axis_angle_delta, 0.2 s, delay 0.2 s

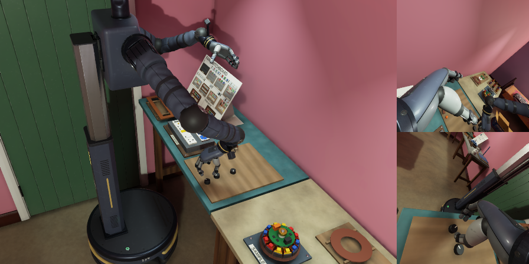R 275 -404 871, 0 0 -100, -89 46 0, 36, tips 15 21 124, 23 72 126, 6 72 125, -10 40 66, -21 39 60. L 486 -98 1228, -38 -85 -36, -92 38 5, 96, tips 15 12 123, 21 -106 124, 4 -106 125, -13 -107 122, -28 -104 102. Base. Camera -242 -1384 1853, 35 74 -57, 91 -41 3

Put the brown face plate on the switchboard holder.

right position: 0.0 0.0 0.0; rotation: -0.30 -0.09 0.95 0.1; thumb: 0.0 0.0 0.0; index: 0.0 0.0 0.0; middle: 0.0 0.1 0.0; ring: 0.0 0.0 0.0; little: 0.0 0.0 0.0
left position: -0.1 0.2 -0.4; rotation: -0.04 -1.00 0.00 2.1
base: 0.0 0.0 0.0
